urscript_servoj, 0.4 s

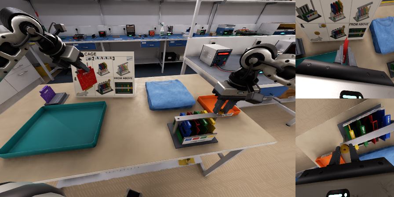R joints 87 42 -77 96 -91 100 -140, 467 -189 149, 0 0 -100, -24 97 0, 27. L joints 40 74 -9 110 -106 91 21, 463 419 255, 58 0 -81, -1 -100 -1, 11. Torso joints 362. Base. Head 16 40. Camera 122 23 444, 74 20 -64, 27 -96 0
servoj([1.5110, 0.7329, -1.3495, 1.6831, -1.5949, 1.7528, -2.4370]) # right
rq_move(193) # right
servoj([0.7033, 1.2957, -0.1611, 1.9225, -1.8565, 1.5958, 0.3736]) # left
rq_move(229) # left
set_torso([0.362])
set_base([0.000, 0.000, 0.0000])
set_head([0.2713, 0.7000])

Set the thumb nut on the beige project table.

servoj([1.5454, 0.7216, -1.3315, 1.6780, -1.5657, 1.7916, -2.4156]) # right
rq_move(255) # right
rq_move(255) # left
set_head([0.2699, 0.6995])
